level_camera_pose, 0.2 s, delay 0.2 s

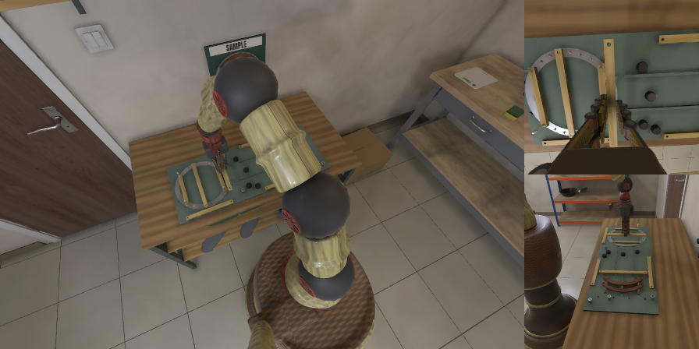R -184 837 537, 1 100 1, 92 -1 38, 17. Camera 938, 0 86 51, 100 0 0
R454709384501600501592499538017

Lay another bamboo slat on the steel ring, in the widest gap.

R437716377500600501592500538010
